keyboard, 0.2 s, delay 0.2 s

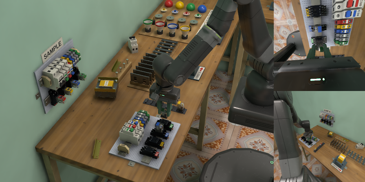R 79 963 1053, 0 100 0, -91 0 40, 26. Base. Camera 1058, -2 63 78, 100 3 0

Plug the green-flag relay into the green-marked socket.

> x26
